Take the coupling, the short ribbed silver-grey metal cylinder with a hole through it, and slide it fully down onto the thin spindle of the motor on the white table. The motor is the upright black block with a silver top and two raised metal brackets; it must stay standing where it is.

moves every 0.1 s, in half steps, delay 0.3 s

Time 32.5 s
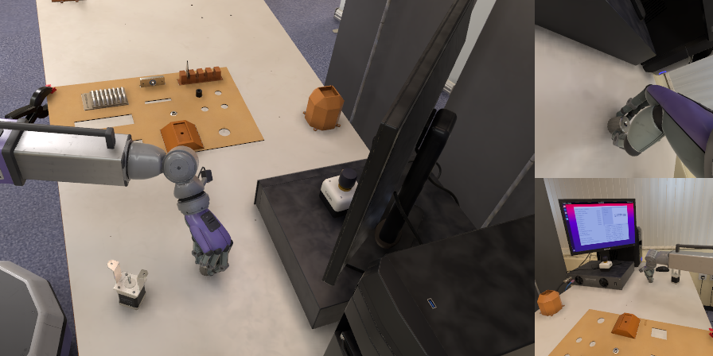C547 R494721395483595474584500446023t515526622i524564623m506564622r492530574l483531565e452672420

R492448499500468500500i498491498r500499496
R492448499500464498500t502517495i498490498m500492497r500499496l501500497
R492452497500464498500t502519494i498489497m500491496r500499496l500500497
R490456495500464500500t502520494i498488497r500500496
R486458495500464500500r500500496
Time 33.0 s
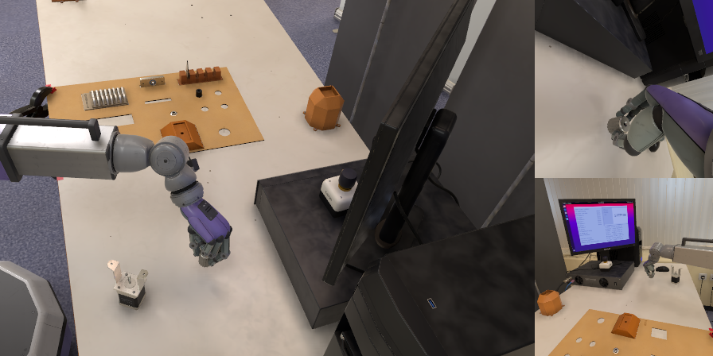C547 R493709394491595470596500471022t515526622i524564623m506563623r492529568l484530559e445663415

R486458495500464500500
R484462494502464500500r500500497
R482464494502464500500
R481466490500464500500
R479468490500464500500
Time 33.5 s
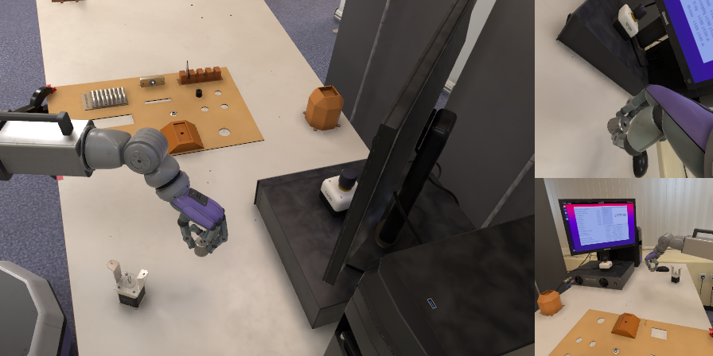C547 R490698393502595469600500506022t515526622i525563623m506563622r492529565l483530557e438654407

R477470488500464500500
R473474487500464500500
R471476487500464500500
R471480485502466500500
R469482485502464500500
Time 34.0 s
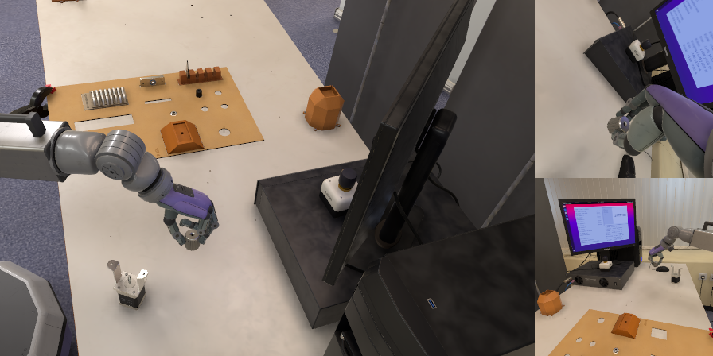C547 R485691390512595471593500536022t515526622i525563623m506563622r492529565l483530557e430647396

R468486483500464500500
R464488480500464502500
R464490480500464502500
R464494480500464502500
R462498480500466502500
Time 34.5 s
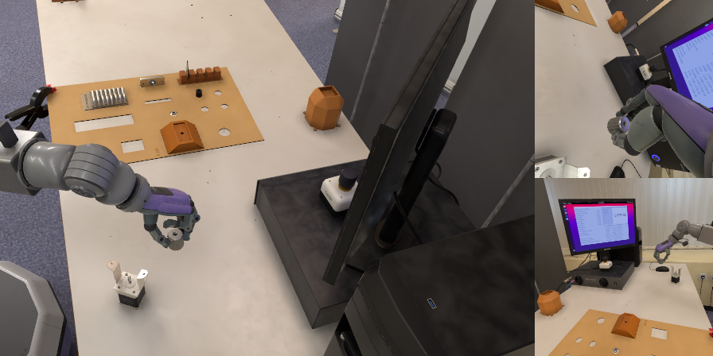C547 R477686386521595476576500565022t515526622i525563623m506563622r492529565l483530557e424644384

R460498480502464502500
R458500478502464502500
R456504476500464502500
R454508475500466502500
R458510478500470502500
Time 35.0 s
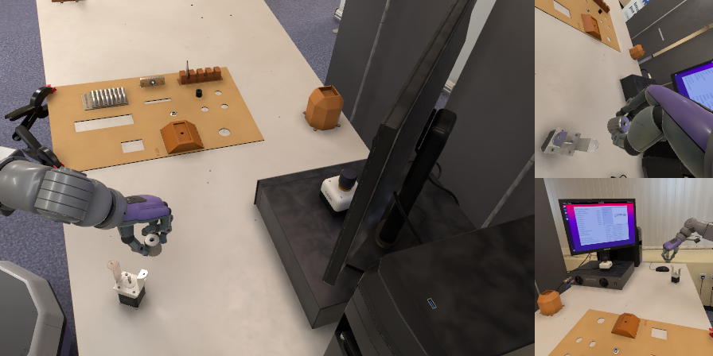C547 R467685380528595485550499587022t515526622i525563623m506563622r492529565l483530557e420643372

R468512483500478502500
R481508490500488502500
R492504497
hold
R500498502500500502500
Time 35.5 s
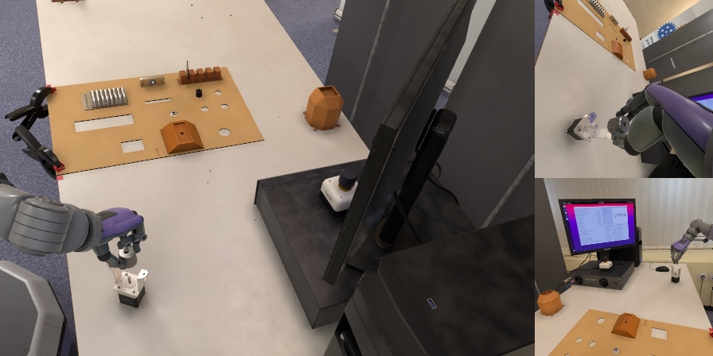C547 R457688375531595492528499596022t515526622i525563623m506563622r492529565l483530557e416645364

hold
hold
hold
R498500502
hold
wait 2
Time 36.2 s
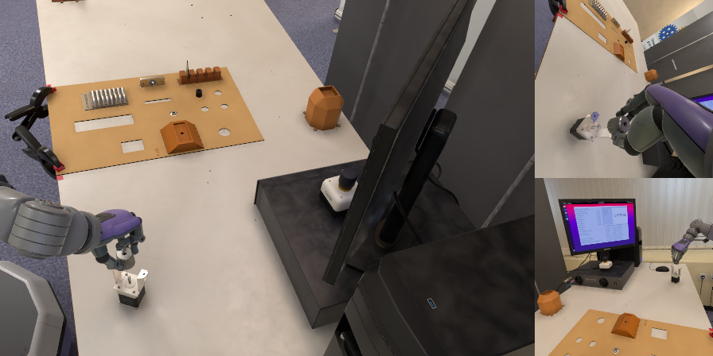C547 R457688375530595492528500596022t515526622i525563623m506563622r492529565l483530557e417645364

R500504504498500500500
R501512506496500502500
R501522508493500505500
R503528508491500507500
R503532508489502509500
R501532508489502509500
